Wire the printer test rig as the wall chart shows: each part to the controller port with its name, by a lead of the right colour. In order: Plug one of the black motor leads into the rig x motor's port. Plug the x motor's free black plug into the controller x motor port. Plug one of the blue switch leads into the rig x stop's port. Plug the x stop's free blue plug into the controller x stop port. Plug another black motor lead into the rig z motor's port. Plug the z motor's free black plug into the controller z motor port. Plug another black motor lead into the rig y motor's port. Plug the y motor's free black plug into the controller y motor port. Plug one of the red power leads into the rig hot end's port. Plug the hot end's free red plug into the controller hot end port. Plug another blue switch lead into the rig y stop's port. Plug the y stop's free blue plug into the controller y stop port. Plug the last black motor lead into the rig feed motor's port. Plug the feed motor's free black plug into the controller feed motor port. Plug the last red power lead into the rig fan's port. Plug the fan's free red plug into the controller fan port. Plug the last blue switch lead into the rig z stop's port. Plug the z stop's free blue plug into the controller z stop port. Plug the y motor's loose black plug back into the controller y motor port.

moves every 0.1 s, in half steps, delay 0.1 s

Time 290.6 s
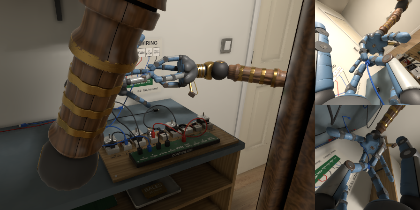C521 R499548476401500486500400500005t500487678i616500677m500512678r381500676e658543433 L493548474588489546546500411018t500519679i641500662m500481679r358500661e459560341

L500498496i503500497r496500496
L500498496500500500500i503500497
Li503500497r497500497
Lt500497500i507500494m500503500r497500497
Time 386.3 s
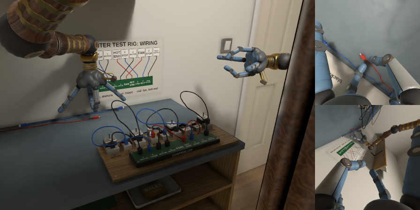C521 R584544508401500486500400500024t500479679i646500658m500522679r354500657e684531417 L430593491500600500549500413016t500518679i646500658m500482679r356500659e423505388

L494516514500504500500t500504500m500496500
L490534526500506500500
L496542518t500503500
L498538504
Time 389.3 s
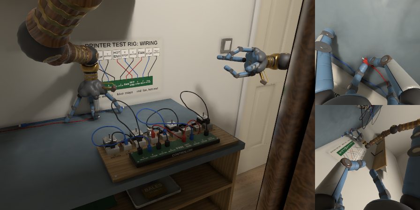C521 R584544508401500486500400500024t500479679i646500658m500522679r354500657e684531417 L429604496500600500546500411007t500513678i623500674m500487678r374499673e430508394

L524438488
L554434481
L589450472e488496488
L613464466e498504494
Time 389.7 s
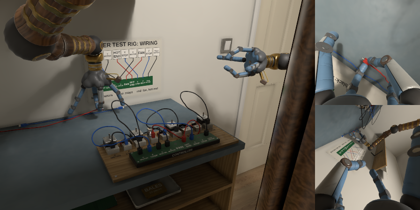C521 R584544508401500486500400500024t500479679i646500658m500522679r354500657e684531417 L437593493500600501546501411007t500513678i616500676m500487678r373499673e425507390

L623468462e506510498
L627472460e512514504
L625472460e518514512
L623470462e524512518
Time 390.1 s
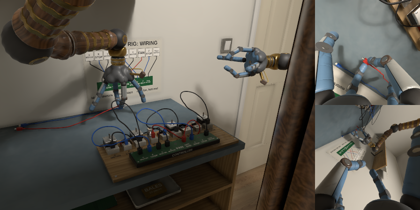C521 R585544508401500486500400500024t500479679i646500658m500522679r354500657e684531417 L468585484499600501546501411007t500513678i616500676m500487678r373499673e425509388

L621466460498502500500e528508523
L613452464e525496530
L598430476498502498500
L586414494
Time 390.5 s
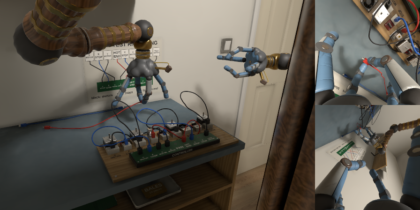C521 R585544508401500486500400500024t500479679i646500658m500522679r354500657e684531417 L490576478499600501546501411007t500513678i616500676m500487678r373499673e429510391

L584406516
R486500490 L583404530e551450575
R464504479 L585406534e555444575
R439506465e486518490 L573420529e547438565
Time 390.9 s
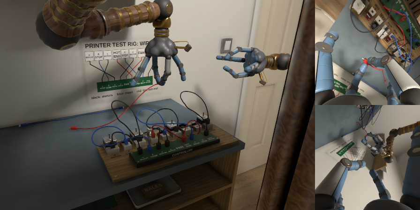C521 R582544507401500486500400500024t500479679i646500658m500522679r354500657e684532417 L508556482499600500545500411007t500513678i616500676m500487678r373499673e437502404

R415508450e482524486 L554440519e531432549
R401508444e476528486 L528464511e517454530
R395510446e472528491 L508484502
R393506456e468524505
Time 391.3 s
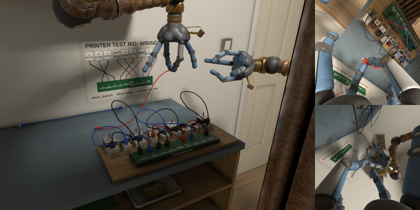C521 R560547495401500486500400500024t500479679i646500658m500522679r354500657e679538413 L519545487499600500545500411007t500513678i616500676m500487678r373499673e444489415

R391502468e464522519
R400502480e463518527 L500500498
R420500487e467512527
R430498487e472510525
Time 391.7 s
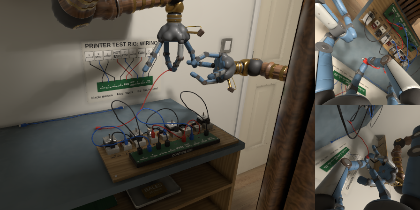C521 R541547491401500486500400500024t500479679i646500658m500522679r354500657e673542416 L518545487500600500545500411007t500513678i616500676m500487678r373499673e444489415

R424498487e467512527
R430498489e467510527
R448498491e476506520
R470498493
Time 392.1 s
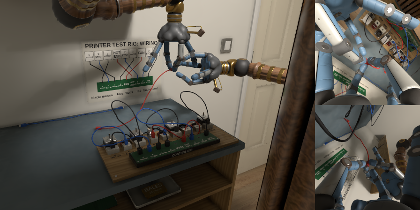C521 R526547489401500486500400500024t500479679i646500658m500522679r354500657e667544421 L518545487500600500545500411007t500513678i616500676m500487678r373499673e444489415

R486498496
R496498498
hold
hold
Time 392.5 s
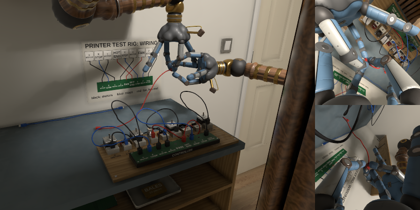C521 R523547488401500486500400500024t500479679i646500658m500522679r354500657e665545422 L519545487500600500545500411007t500513678i616500676m500487678r373499673e444489415

R498498496 Li499500501m501514492
hold
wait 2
Rt500503500m500497500
Rt500505500m500495500
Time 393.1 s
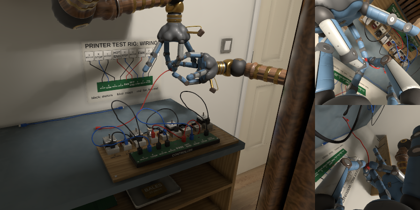C521 R523547488401500486500400500024t500479679i646500658m500522679r354500657e665545422 L518545487500600500545500411007t500513678i615500677m500487678r373499673e444489415

Rt500505500
Rt500505500m500495500
Rt500505500m500495500
Rt500505500m500495500
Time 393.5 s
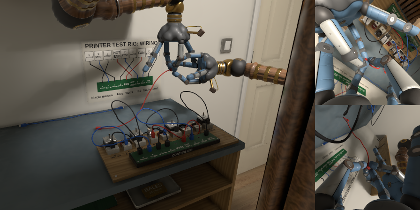C521 R523547488401500486500400500012t500485679i646500658m500517679r354500657e665545422 L518545487500600500545500411007t500513678i615500677m500487678r373499673e444489415

Rt500499500m500495500
Rt500502499m500497499r501500501
Rt500512493i497500502m500484490r505500504
Rt500522486i494500505m500473480r507500506
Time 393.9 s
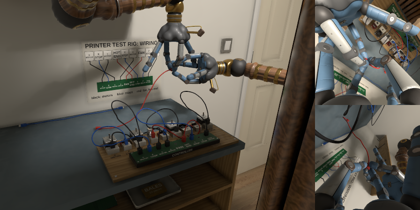C521 R523547488401500486500400500009t500485680i646500658m500514680r354500657e665545422 L518545487500600500545500411007t500513678i615500677m500487678r373499673e444489415

Rt500526482i492500506m500466474r508500506
Rt500525483i492500506m500467475r508500506
Ri492500506r508500506
Ri492500505r508500505
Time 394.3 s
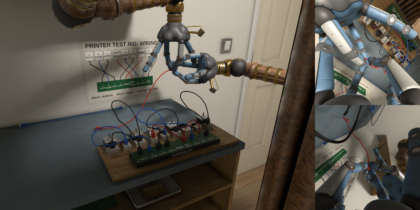C521 R523547488401500486500400500005t500488678i638500664m500513678r362500664e665545422 L519545487500600500545500411007t500513678i615500677m500487678r373499673e444489415

Ri492500505r508500505
Ri492500505r508500505 L498500496502500498500t500494497m500510495r498500499
Ri492500505r508500505 L496500496506500488500t500498499m500503498r499500500
Ri492500505r509500505 L494500494512500474500t500501500m500499500
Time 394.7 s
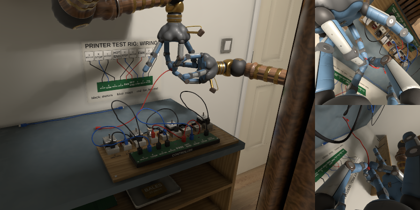C521 R523547488401500486500400500005t500488678i627500671m500513678r373500671e665545422 L519545487502600501545500411007t500514678i615500677m500487678r372499672e442491413

Ri491500504r509500504 L490504490521500456500t500501500m500498500
Rt500524484i492500504m499467475r507500503 L486506490529500443500t500502500m500498500e432602387
L486504490531500439500t500503500m500498500e448616373
L488504492531500439500m500497500e466612373
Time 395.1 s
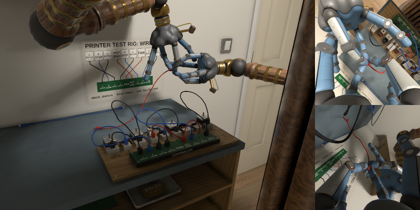C521 R523547488401500486500400500005t500488678i618500676m500513678r382500676e665544422 L518546487530594515545500411011t500515678i615500677m500484678r373499673e432505398

L492506494531500439500m500498500e490612376
L494508494531500441500t500501500i510500495m500498500r493500495e522616380
L494508494529500443500t500502500i517500491
L492510496529500443500i517500491m500499500r487500490
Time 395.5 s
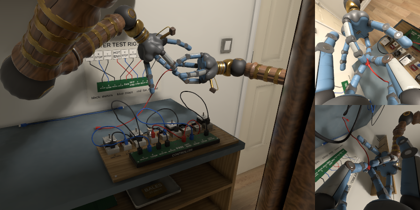C521 R523547488401500486500400500005t500488678i616500677m500513678r384500676e665545422 L517546486567566533545500411016t500518678i617500677m500482678r373499672e430529371

L494510496529500443500i516500489m500499500r489500492
L496512496529500443500i515500489
L498514496529500441500i512500491r487500489
L500514498527500446500r491500492
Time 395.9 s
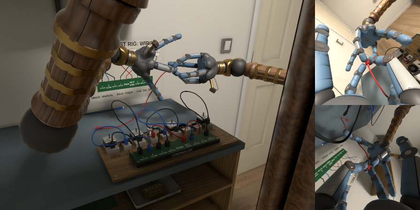C521 R523547488401500486500400500005t500488678i616500677m500513678r384500676e665544422 L517547486588518544544500410019t500519678i641500662m500481678r362500665e454555352

L500510498521500460500i503500498r495500496
L498504498510498476500r495500496
L498500496504498490500
hold
